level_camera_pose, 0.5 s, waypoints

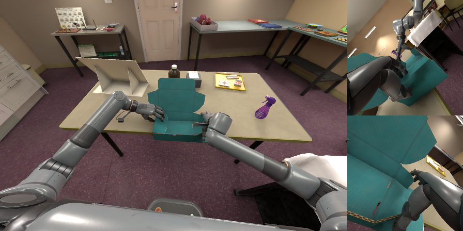R 171 552 391, -7 100 3, 17 -1 99, 96, tips 17 -37 106, 32 132 104, 6 128 110, -20 128 106. L -98 520 426, 40 91 11, -92 39 9, 41, tips 17 -23 123, 27 -81 125, 6 -80 124, -15 -73 121. Base. Head 6 49. Camera 1309, 0 75 66, 100 0 0
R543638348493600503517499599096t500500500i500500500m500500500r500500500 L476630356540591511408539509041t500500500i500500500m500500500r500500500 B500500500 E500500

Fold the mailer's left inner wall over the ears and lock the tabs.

R540638346493600501517500599096t499504503i500495504m500501498r501497503 L475629356538592510408537508047t500508501i500502500m500502500r499494500 E499500
